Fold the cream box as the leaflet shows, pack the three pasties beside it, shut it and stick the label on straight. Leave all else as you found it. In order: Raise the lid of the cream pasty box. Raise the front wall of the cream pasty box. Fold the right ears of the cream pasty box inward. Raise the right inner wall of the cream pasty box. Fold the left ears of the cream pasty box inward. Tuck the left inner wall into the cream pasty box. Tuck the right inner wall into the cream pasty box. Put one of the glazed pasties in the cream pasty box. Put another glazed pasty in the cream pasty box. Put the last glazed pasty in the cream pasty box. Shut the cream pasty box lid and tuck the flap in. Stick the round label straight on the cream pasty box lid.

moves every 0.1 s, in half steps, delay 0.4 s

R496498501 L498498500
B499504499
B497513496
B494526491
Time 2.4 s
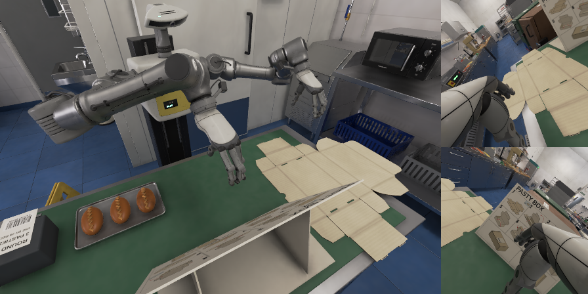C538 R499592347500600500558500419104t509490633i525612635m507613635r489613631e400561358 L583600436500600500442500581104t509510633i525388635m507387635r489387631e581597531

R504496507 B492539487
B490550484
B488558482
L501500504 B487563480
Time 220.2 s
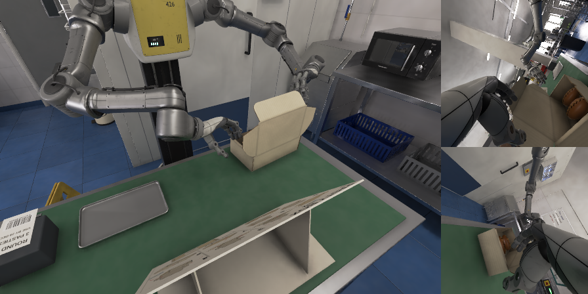C538 R503606383559580498542471586064t512511634i525591636m507591635r489592631e384560390 L577588436487561422568563538064t512489634i524409635m507409635r489408631e571551559

L529520493500532475500
R496498501498500500500 L529522493500530475500
L529522493500530475500
L529522491502530475500
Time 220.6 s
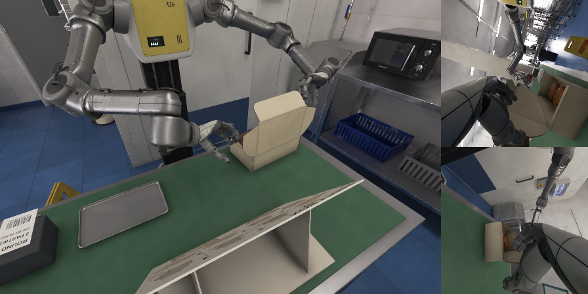C538 R503604375570572496525482595064t512511634i525591636m507591635r489592631e386560390 L584593435481563425584550521064t512489634i524409635m507409635r489408631e574550545

L527522491502530475500
L527522491501530473500
L523518492500526477500
L509508494501516487500
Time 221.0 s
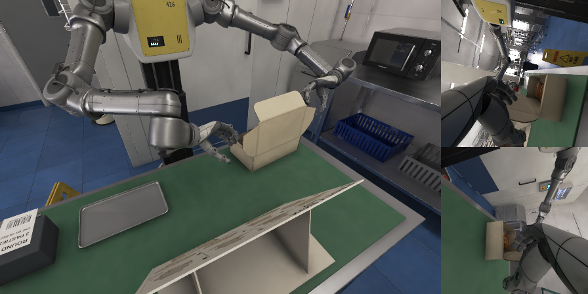C538 R503603374570571496523483596064t512511634i525591636m507591635r489592631e387560390 L591598434476566429594535500064t512489634i524409635m507409635r489408631e575549529

hold
hold
hold
hold
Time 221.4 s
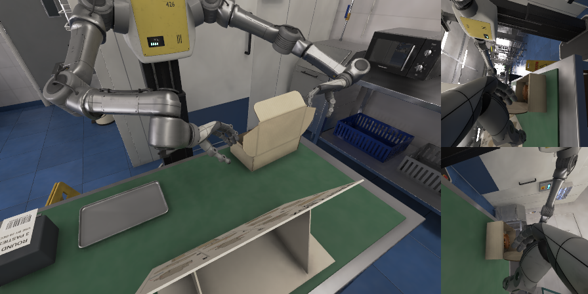C538 R502603374570571495523483596064t512511634i525591636m507591635r489592631e387559390 L597603432473570434596519480064t512489634i524409635m507409635r489408631e573549510

hold
L492496500
L490496502
L491496504
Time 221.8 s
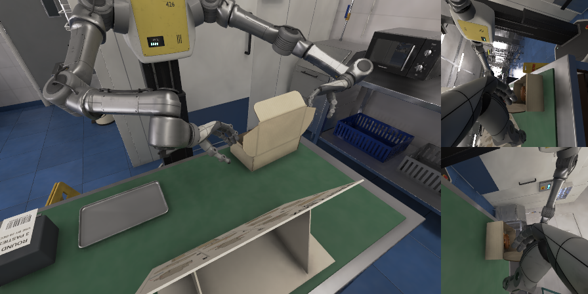C538 R502603374570571495523483596064t512511634i525591636m507591635r489592631e387559390 L598603432472571435596517478064t512489634i524409635m507409635r489408631e572548507

hold
hold
hold
R515498511 L477498489
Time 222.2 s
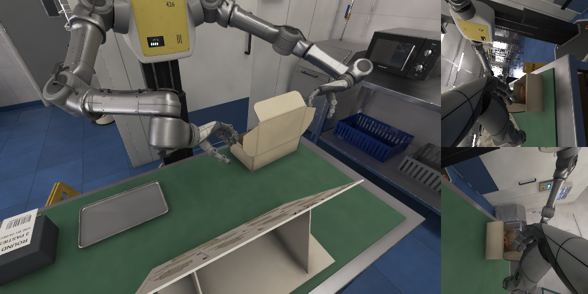C538 R502603373570571496523483596064t512511634i525591636m507591635r489592631e387560390 L597603431473571435596517478064t512489634i524409635m507409635r489408631e572548507

R533498523502502500500 L458496480
R543496530 L448496476
R541496531502502500500 L451496477
R540496529502502500500e538496505 L450496474
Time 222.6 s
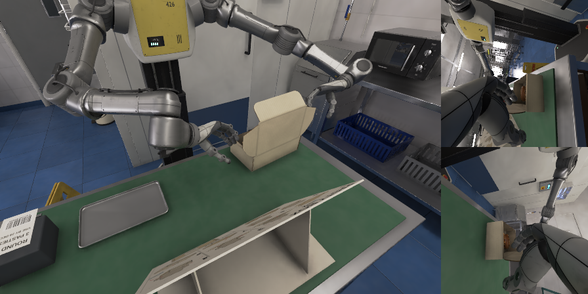C538 R502603374570571495523483596064t512511634i525591636m507591635r489592631e387560390 L597603432473571435596517478064t512489634i524409635m507409635r489408631e572548508

R538498527 L452496473500498502500
R538496527502504500500 L452496475500496502500
R534496526506506499500 L458494480501494504500
R521492524512514499500 L468492490503488512500
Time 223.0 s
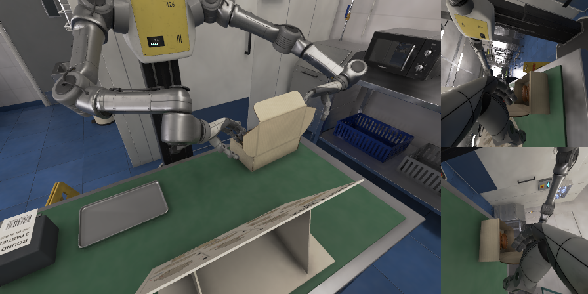C538 R511603379570571496524482596064t512511634i525591636m507591635r489592631e393560391 L589603427473571435596517478064t512489634i524409635m507409635r489408631e574548513

R506490515520522499500 L482490501507480521500
R497490511524526498500 L485490506508474525500
R494490510528528497500 L487486507509472527500
R493490512528528497500 L488488509509472527500
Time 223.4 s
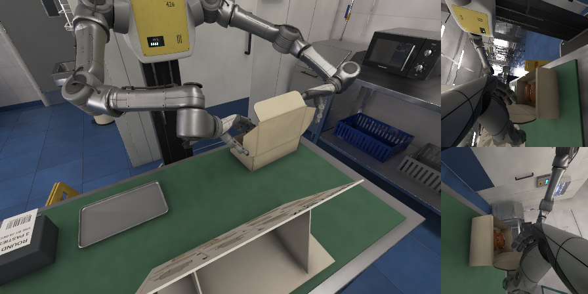C538 R519603384570571496526480594064t512511634i525591636m507591635r489592631e399560392 L580603421474572435596518481064t512489634i524409635m507409635r489408631e574549515

R495488514528528497500e473516507 L488488509511472526500
R495490514526528495500t500501500e472512505 L486490510511470526500
R496490516526528495500 L484490508509470527500
R498492517528530497500 L482492509509470527500
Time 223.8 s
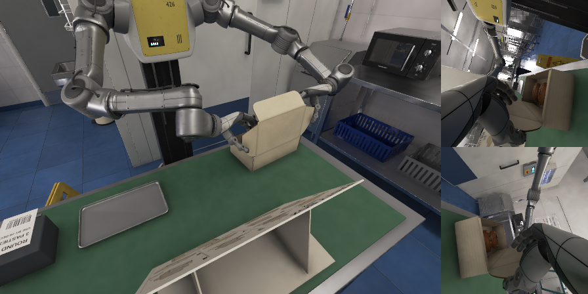C538 R520602386570572496541465584064t512510634i525591636m507591635r489592631e394564393 L577601421473571435594534498065t512490634i524409635m507409635r489408631e574551521

R501492518528530497500 L479490505509470527500t500498500
R505494521528530497500t501503500 L474492503509472527500r499500500
R511494526526528497500e497496497 L469492500509472527500
R523494533524524498500t501504500r499500501e511542528 L461492493508474523500t501496500
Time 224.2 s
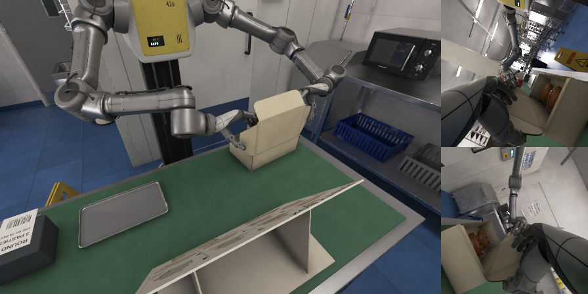C538 R520600389570571496556450566066t512509634i525591636m507591635r489592631e387567394 L575600423473571436584550520065t512491634i524409635m507409635r489408631e573553530

R533492539520520497500e525592566 L453494487507478519500
R539496538t501505500 L449496478t501495500r499500499
R538498529501504498500 L452498473499500502500t501494500
R527498516t501506500r500500499 L466498480
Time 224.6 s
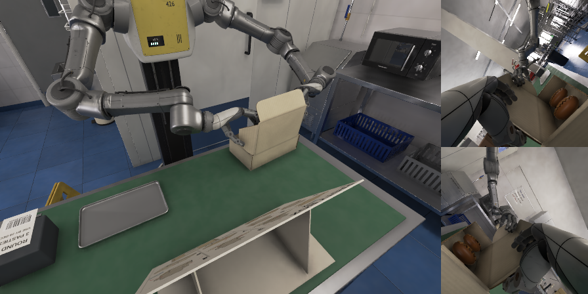C538 R521599392570572495566438542066t512509634i525591636m507591635r489591631e384565393 L571598423473571435568562540067t512492634i524409635m507409635r489409632e572555540

R510498508498498499500 Lt501494500r500499500
Rt501506500 Lt501494500r501499501
R497498503 Lr501500501
hold
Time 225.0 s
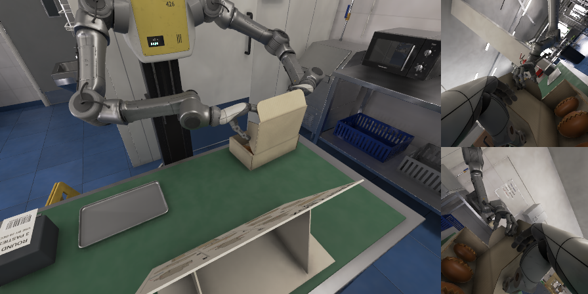C538 R528598399570572496569435531066t512509634i525591636m507591635r488592632e389578403 L563598420473571435558566548066t512491634i524409635m507409635r488409631e571558542

R494498501t500503500i500499500m500498500r500498500 L499498504t500497500i500502500m500502500r500502500
R469494508500502500500t500501500i500495500m500495500r500494500 L505496528t500499500i500505500m500505500r500505500
R441492513502502500500t500500501i500492500m500492500r500491500 L512492557502498500500i500508500m500508500r500508500
R426490517502500501500t500500501i500490500m500490500r500490500 L514490573504500499500t500500501i500510500m500510500r500510500
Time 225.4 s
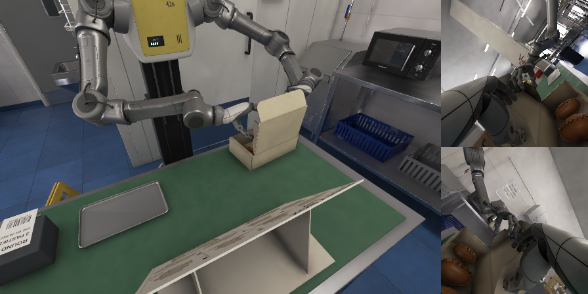C538 R530598399570571496569435532064t512511634i525591636m507591635r488592631e391578403 L561598419473571435559566547064t512489634i524409635m507409635r489408631e571558542

R426488517502496508500t500505500i500499500m500501500r500496500 L514488573508502498500t500495500i500501500m500500499r500505500
R433490513503492520500t501510499i500500499m500503500 L516488562517508496500t501489500i500502500m500500499
R441490505505488528500t501512498i499499499m500501499r500499500 L519488551527512493500t501487499i500502500m500500499r500502500
R451490496510490531500t501511498i499495499m500496499r500497500 L524488539532510496500t501489499i500505499m500503500r500503500
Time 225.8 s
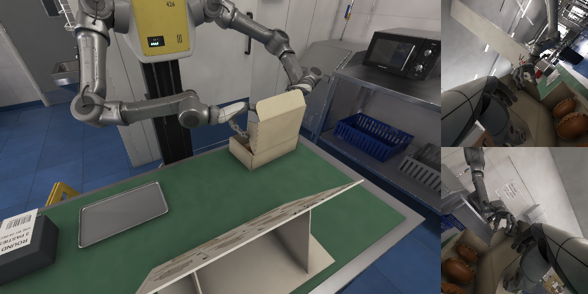C538 R525598400570572495569435531059t512511634i525586636m507586635r488586631e385581405 L563598424473571435559565548058t512489634i524414635m507414635r489413632e571556547

R458490488514494530500t500499500i500498500m500497500 L526490530533504500500t500501500i500502500m500501501r500503500
R465490484519502526500t500500501i501497501m500496501 L526490522532498504500t500501500i500502500m500503501
R470490481522508523500t500500501m500496501 L527492516531492509500t500493499i500504500m500502500
R478494477526514520500t501511499i500495500m500498500 L529494507530486513500t502474493i499513497m500506498
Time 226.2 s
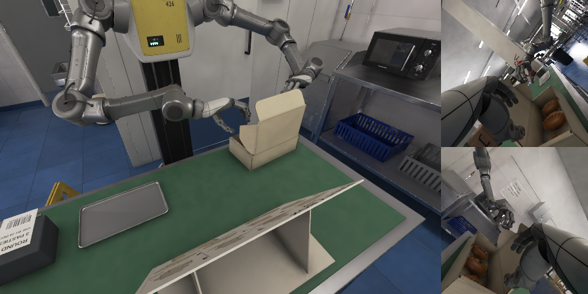C538 R511596403562579500574442533048t514520634i525582635m507585635r488581631e375576400 L566596437473579445563558552045t514479634i524419635m507417634r489419632e574546554

R482496471528518520500t502528493i498485497m500493498 L532494502529482515500t500500501i501500500m500502500
R484496469530520519500t500499500i500499500m500499500 L531494498527480518500i501496501
R486496469529520517500i500505501 L532496496527478518500
R486496469529522515500 L532496496527478518500
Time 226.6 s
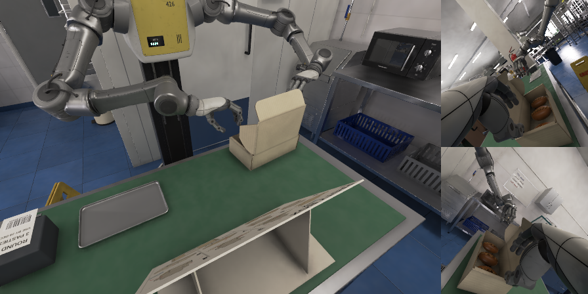C538 R503595400546588510584453526041t514522634i525578636m507579635r488579631e372566394 L572595443471588463561547564038t514476634i524423635m507420635r489422632e577535551

R485498467527522516500t499494501 L530496496527478518500
R488498468527522516500 L530498495527478518500
R490498469529524515500 L529498493527478518500
R495500470528524513500 L528500489525476518500
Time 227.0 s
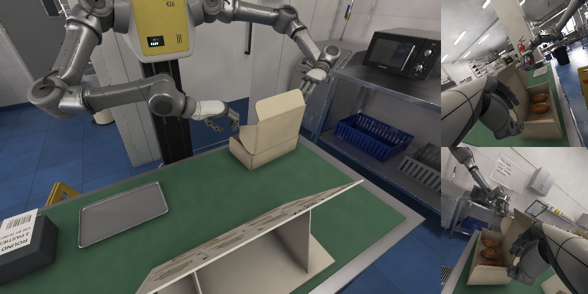C538 R500595395537590523592461505030t515530633i525574635m507577635r488579631e372564392 L579594443463590477546539580035t514474634i525423635m507422635r489422632e578532547

R500502469526526514500 L525502485523474517500
R507504469524526512500 L520504480523472517500
R511506470523528511500 L516504475520472515500
R517510471523530509500 L515506469519470516500
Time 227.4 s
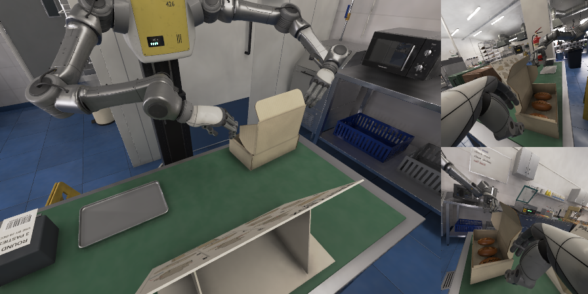C538 R498595388531588536595473483038t514524634i524578636m507577635r488579631e372562391 L585594442454588488528527592037t514476634i525423635m507422635r489422632e579531542

R524510471520532507500 L511510464516468514500
R528512472520534507500 L509512461516466514500
R527510475518532506500 L507510463514468513500
R515506486511520503500 L504504476508480508500
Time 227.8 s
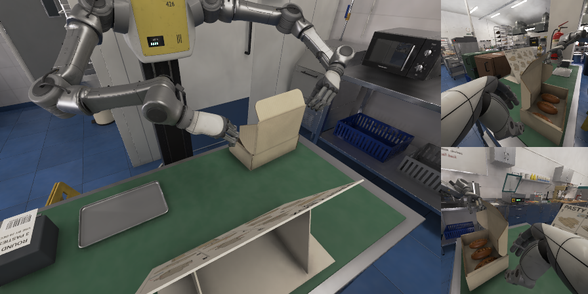C538 R499596382531583546592486462038t514524634i524578636m507577635r488579631e375562391 L590595438444583492507514599037t514476634i525423635m507422635r489422632e580531536

hold
R496500501500502500500
hold
L497498503
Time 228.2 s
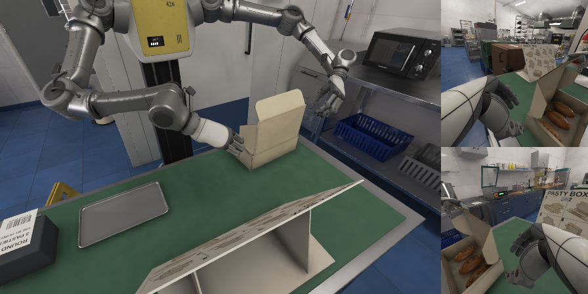C538 R505598376538577551581499441038t514524634i524578636m507577635r488579631e380565393 L592598430437577488483501599037t514476634i525423635m507422635r489422632e579532531

R498498500
R500498500 L498500500
R500496502 L500498500
hold
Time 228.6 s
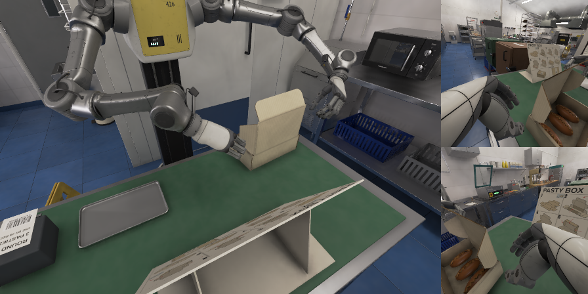C538 R506598376539576551579501438038t514524634i524578636m507577635r488579631e381566393 L593598429437577487480500598037t514476634i525423635m507422635r489422632e579532531

hold
hold
R523498509 L479496481
R552496516 L459496459
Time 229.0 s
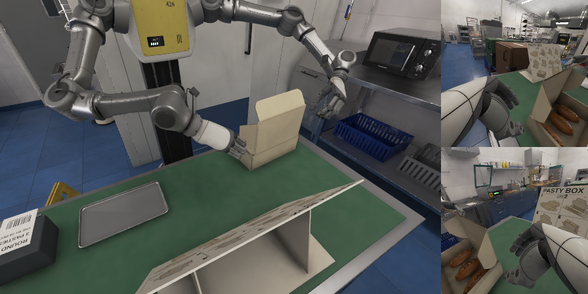C538 R507598376539577551579500439038t514524634i524578636m507577635r488579631e382566393 L593598429437577487480500598037t514476634i525423635m507422635r489422632e579532530

R569494521 L449496447
R566496522 L450496451
R543496532 L450494474
R521496542 L450494498
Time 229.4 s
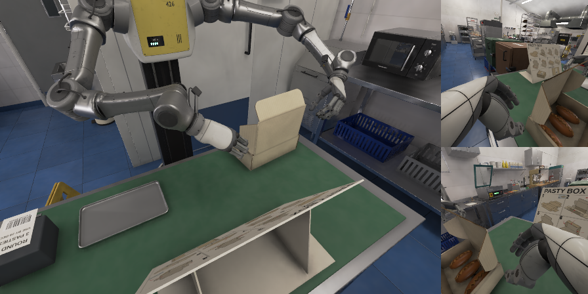C538 R510598377539577551579500439038t514524634i524578636m507577635r488579631e383566393 L591598427437577487480500598037t514476634i525423635m507422635r489422632e579532530

R509496545498502499500 L451494509
R513496542 L452496506
R516500537 L457500501
R517502533498500499500 L463502499498500499500
